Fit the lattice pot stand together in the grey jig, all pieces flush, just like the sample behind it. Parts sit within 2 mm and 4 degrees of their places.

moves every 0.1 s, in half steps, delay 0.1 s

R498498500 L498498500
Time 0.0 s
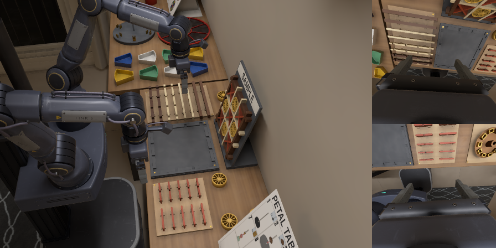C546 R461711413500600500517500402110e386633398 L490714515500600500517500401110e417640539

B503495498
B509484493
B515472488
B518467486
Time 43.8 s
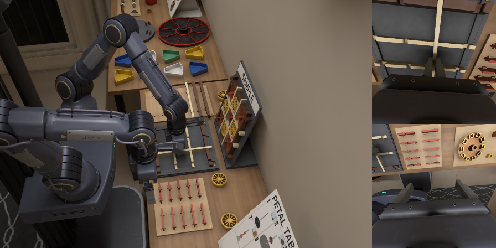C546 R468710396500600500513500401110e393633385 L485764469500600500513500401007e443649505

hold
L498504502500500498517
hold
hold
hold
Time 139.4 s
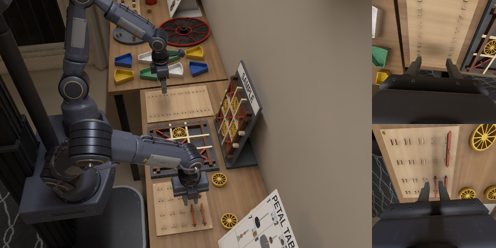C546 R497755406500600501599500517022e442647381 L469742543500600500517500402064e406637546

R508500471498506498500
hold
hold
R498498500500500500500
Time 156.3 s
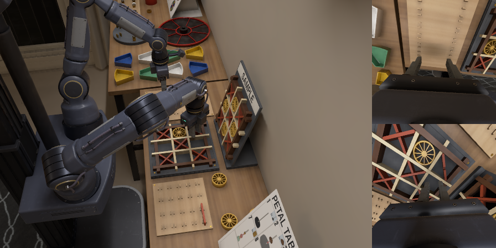C546 R502754478500600500572500569022e467661414 L469742543500600500517500402064e406636546

R503502391500526500500e480482425
R505502391500526500500
R504500387500526500500
R503500389498526500500
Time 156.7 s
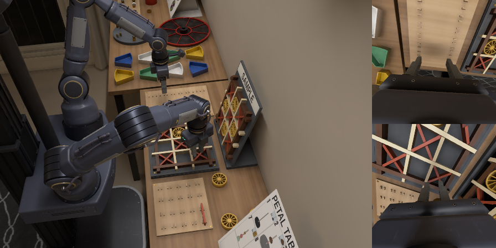C546 R504754457500600501583500556022e463657402 L469742543500600500517500402064e406636546

R505500389498528500500
R505500391500526500500
R505500391500526500500
R503502391500526500500
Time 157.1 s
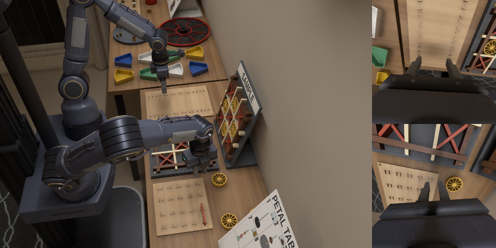C546 R505754434500600500592500538022e456653389 L469742543500600500517500402064e406636546

R503502395500526500500
R503500399500524500500
R503500415500520500500
R501500440498514500500
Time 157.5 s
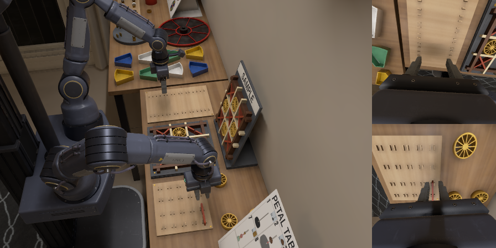C546 R507755411500600501598500520022e449652380 L469742543500600500517500402064e406636546

R501500466498508500500
R501498486500504500500
hold
hold
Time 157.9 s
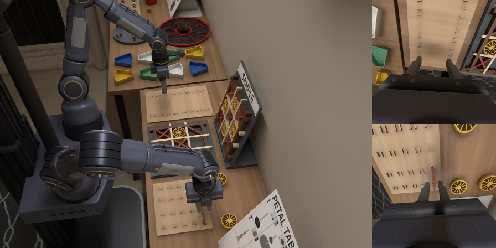C546 R507755402500600500599500512022e447652378 L469742543500600500517500402064e406636546

hold
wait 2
R496500502
hold
R498498502
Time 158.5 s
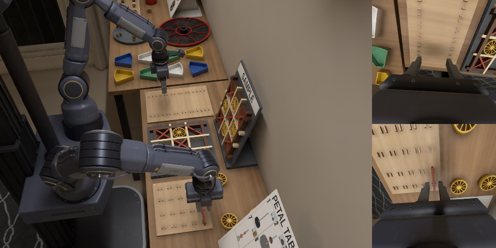C546 R507755402500600500599500512022e447652378 L469742543500600500517500402064e406636546

hold
hold
R498512500
R498524500500498500500
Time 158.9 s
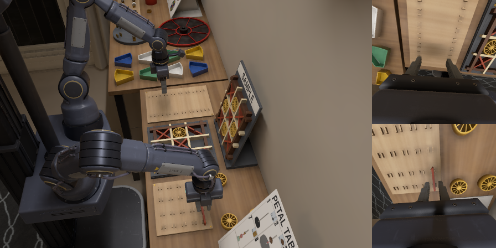C546 R507755402500600500599500512022e447652378 L469742543500600500517500402064e406636546

R498528500
R496524500
R496518500
R498510500
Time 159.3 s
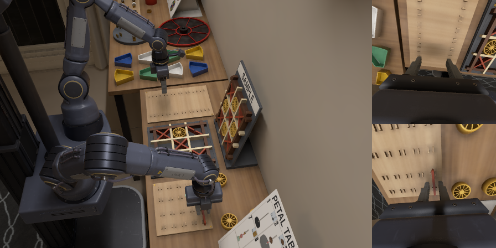C546 R507761402500600500599500513022e450654378 L469742543500600500517500402064e406636546

hold
hold
R498498500500500500478
hold
hold
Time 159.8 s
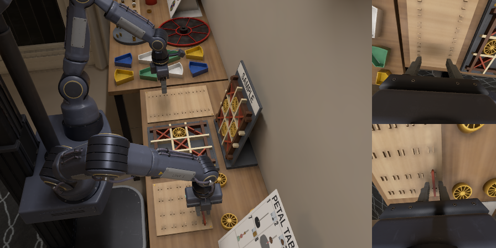C546 R507762402500600500599500513022e450655378 L469742543500600500517500402064e406636546

hold
hold
hold
R498496500
R498478500
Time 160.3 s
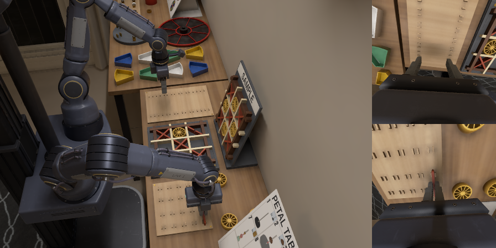C546 R507762402500600500599500513005e450655378 L469742543500600500517500402064e406636546

R499458506
R499452530500508500500
R497458558500514500500
R495474581500518500500
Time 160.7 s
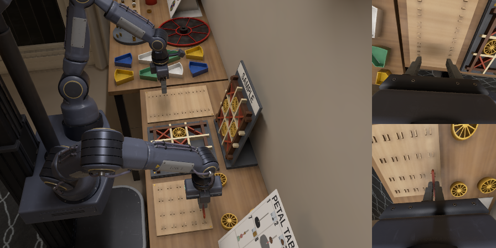C546 R507754407500600500600500509005e448651379 L469742543500600500517500402064e406636546

R492488593500522500500
R493496601500524500500
R494498599500524500500e530506544
R495498601500524500500e530508548
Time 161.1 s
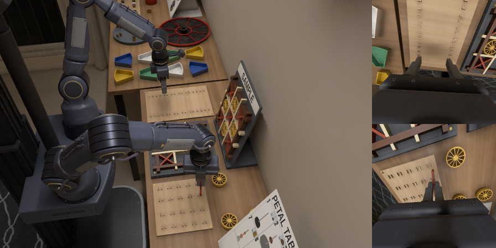C546 R505752427500600500600500493005e451650388 L469742543500600500517500402064e406636546

R494496599500524500500e527508554
R493496601502524500500
R493496601502524500500
R494496599500524500500
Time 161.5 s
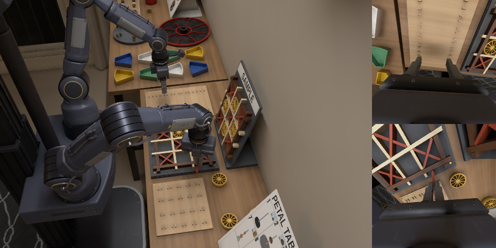C546 R504751449500600500597500475005e457651400 L469742543500600500517500402064e406637546

R495498603500526500500
R494498599500524498500
R494496599502524498500
R493496601502524500500
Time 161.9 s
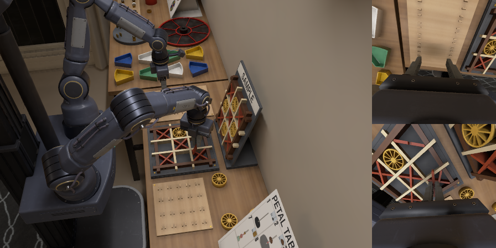C546 R503751471500600500590500457005e461654415 L469742543500600500517500402064e406636546

R494498597500524500500
R494502589500522500500
R494508577502518500500
R496520549502510498500
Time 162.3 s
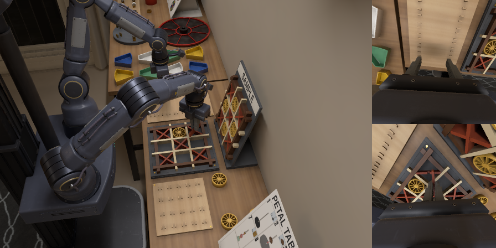C546 R502751492499600500582500442005e462658431 L469742543500600500517500402064e406636546

R498528518500504498500
R498520502500502500500
hold
hold
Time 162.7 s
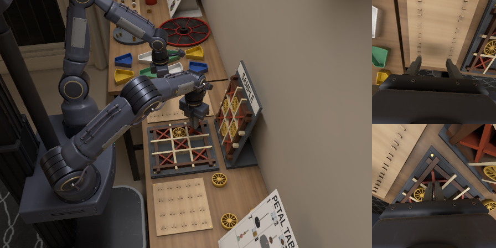C546 R501756496500600500579500439005e464662437 L469742543500600500517500402064e406636546

hold
hold
hold
R500498496
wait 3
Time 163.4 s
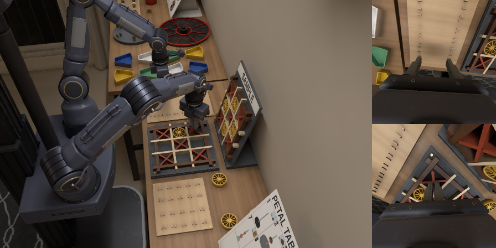C546 R502756496500600500579500439005e464662437 L469742543500600500517500402064e406636546

R498500498
R498504498
R500506498
R500508498
R498510498
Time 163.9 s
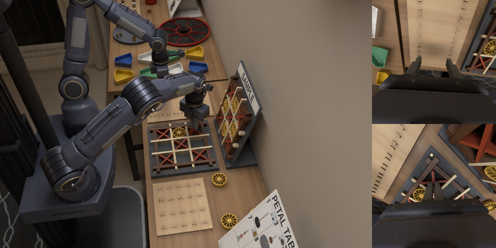C546 R502757496500600500579500439005e464662437 L469742543500600500517500402064e406636546

R498512498
R498512498
R500512498
hold
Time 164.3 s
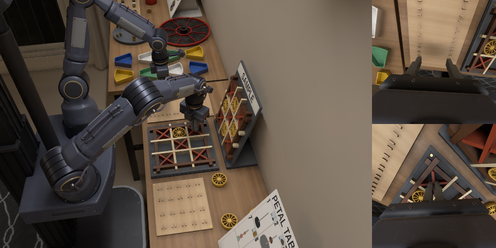C546 R502760496500600500579500439005e464663438 L469742543500600500517500402064e406636546

hold
hold
R498498498500500498511
hold
hold
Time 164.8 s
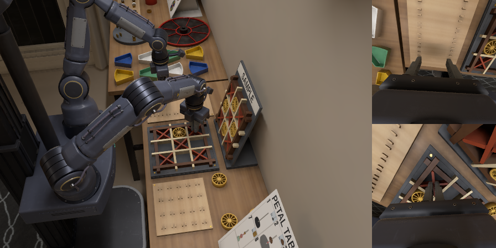C546 R502761496501600500579499439005e465663438 L469742543500600500517500402064e406636546

hold
hold
hold
R500488496
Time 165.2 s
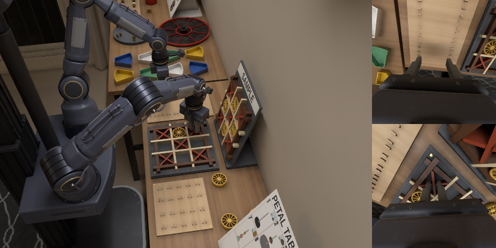C546 R502761496501600500579499439016e465663438 L469742543500600500517500402064e406636546

R501466492502502500500
R508460471502510500540
R517474442500522500540e500482458
R523490422500530502540
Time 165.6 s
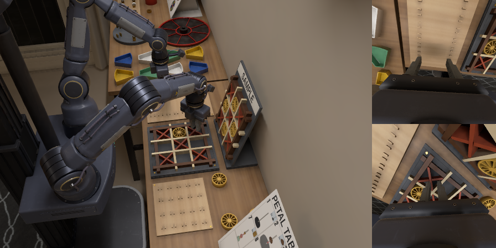C546 R503755492501600500576500435016e463660435 L469742543500600500517500402064e406636546

R529498413500532500540
R529504411500534500540
R527504413500534500534
R527504413500532500500
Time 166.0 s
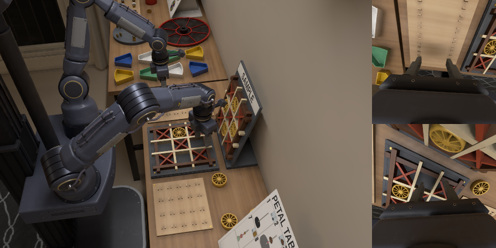C546 R510755473500600500557500418057e463657424 L469742543500600500517500402064e406636546

R527504411500532500500
R529504411500534500500
R529504413500532500500
R527504413500532500500
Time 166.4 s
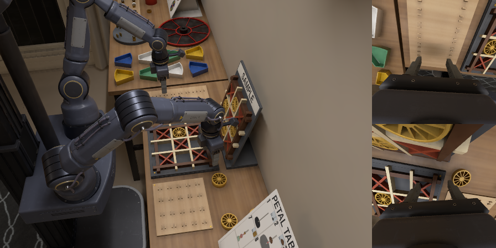C546 R517756452500600500533500406070e463656413 L469742543500600500517500402064e406636546

R523504422500530500500
R520502432500526500500
R514502453500516500500
R508500471498510500500
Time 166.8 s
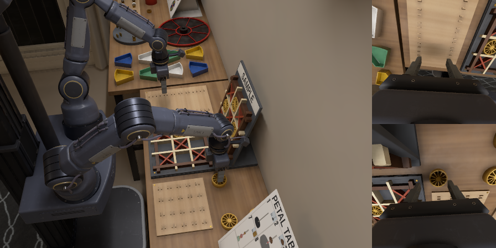C546 R521757439500600501516501401070e463656408 L469742543500600500517500402064e406636546

R503498488
R500498498
hold
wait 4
R498500502
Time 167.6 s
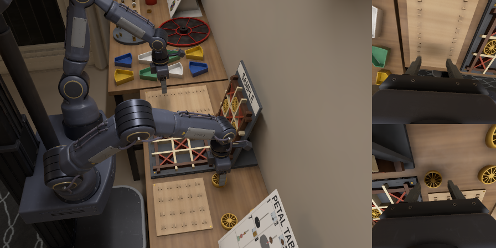C546 R522757437500600500513500401070e463656407 L469742543500600500517500402064e406636546

hold
R498498500
hold
R498500498
R500510500
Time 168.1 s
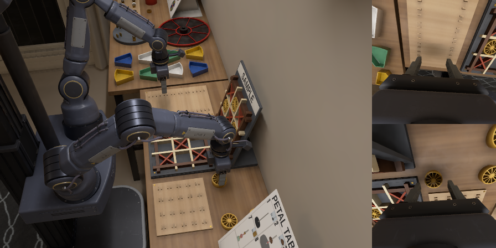C546 R522757437500600500513500401070e463656407 L469742543500600500517500402064e406636546

R500522500
R500528500
R498526500
R498516500
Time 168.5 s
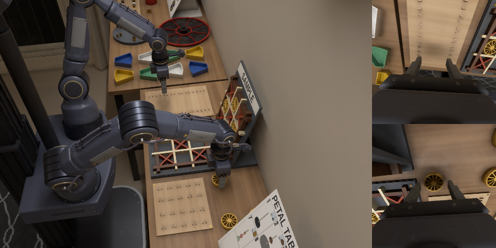C546 R522763437500600500513500401070e465659408 L469742543500600500517500402064e406636546

R498510500
R500504500
hold
hold
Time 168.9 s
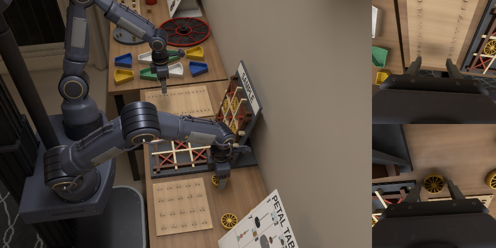C546 R523764437500600500513500401070e466659408 L469742543500600500517500402064e406636546

R498498500502500500460
R498498500502500500460
R498498498500500500460
R498498498500500500460
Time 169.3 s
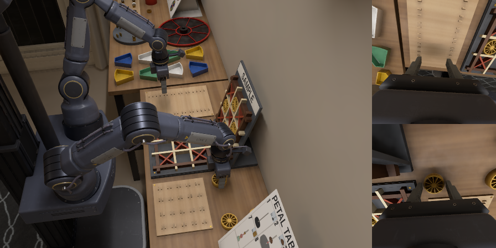C546 R522764437500600501513501401055e466659408 L469742543500600500517500402064e406636546

R498498500500500500490
R498500500500500498490
R498496500500500498490
R498476498
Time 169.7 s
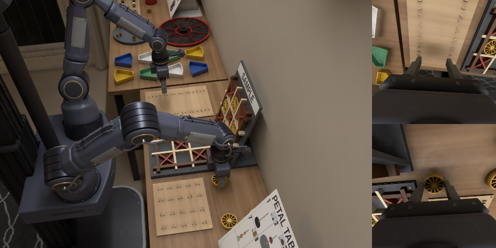C546 R522764437501600500513500401054e466659408 L469742543500600500517500402064e406636546

R496456502
R481442514
R460444529500502500500
R436462548
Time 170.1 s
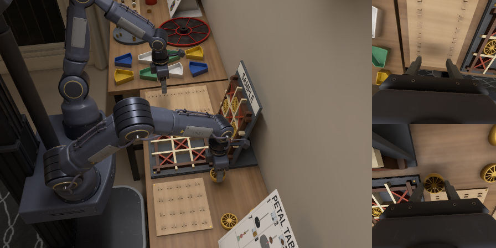C546 R520755439501600500513500401054e462655408 L469742543500600500517500402064e406636546

R421484559500502502500
R413492566500502502500
R411494566500502500500e472476520
R419498561500502500500
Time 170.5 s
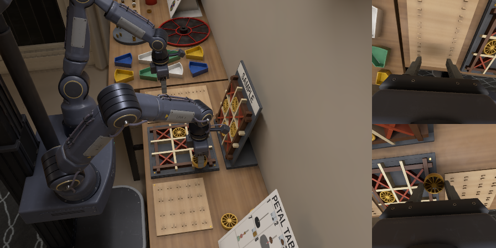C546 R503751452501600500511500401054e454647411 L469742543500600500517500402064e406636546

R426504554
R453518536500502502500
R477530516
R492524503
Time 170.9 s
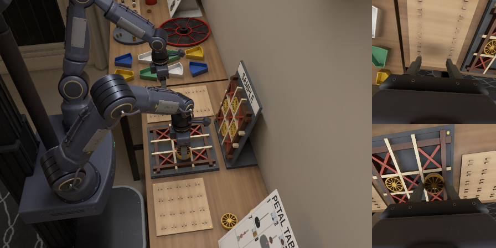C546 R490754462500600500510500400054e450644416 L469742543500600500517500402064e406636546

hold
hold
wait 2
R500500498
R500504498500500498500
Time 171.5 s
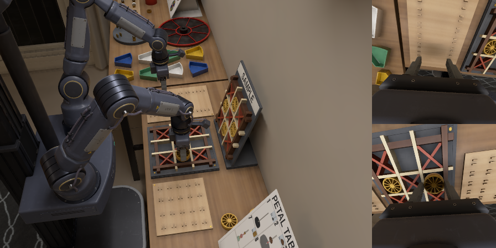C546 R490756462500600500510500400054e451645418 L469742543500600500517500402064e406636546

R500506498
R500508500
R500510500
R498512500
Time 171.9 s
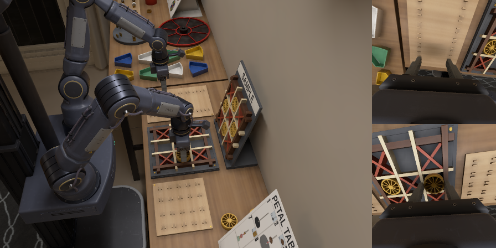C546 R490758462501600500510500400054e452646418 L469742543500600500517500402064e406636546

R498512498
R498512498
hold
hold
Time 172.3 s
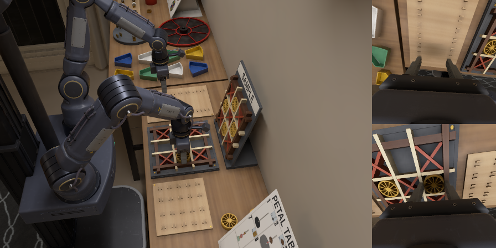C546 R490761462501600500510500400054e453647419 L469742543500600500517500402064e406636546

hold
R498500500500500500510
hold
hold
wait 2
